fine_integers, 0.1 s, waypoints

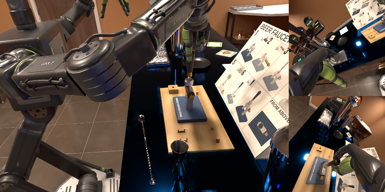R 544 -159 1167, 0 -1 -100, 40 91 -1, 20, tips 15 28 125, 24 62 126, 7 65 125, -10 40 66, -21 39 59. L 322 261 1250, 0 0 -100, -100 0 0, 96, tips 15 12 123, 21 -106 124, 4 -106 125, -13 -107 122, -28 -104 102. Base. Camera 329 -750 1406, 8 85 -53, 99 -14 -8
54373,-15939,116748,-6497,-30725,132,2027,1499,2835,12460,2378,6237,12575,659,6488,12543,-986,4005,6593,-2103,3909,5936,32180,26123,124976,22189,-22175,0,9600,1503,1199,12308,2111,-10567,12423,398,-10621,12530,-1256,-10689,12155,-2817,-10438,10222,0,0,0

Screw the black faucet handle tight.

54300,-15917,116802,-15509,-27270,90,195,1807,5795,11330,2169,5114,12066,562,5168,11915,-986,4005,6294,-2105,3910,5679,32212,26150,124971,22201,-22186,14,9600,1501,1195,12310,2112,-10563,12425,398,-10616,12531,-1257,-10692,12153,-2817,-10435,10224,-17,2,1
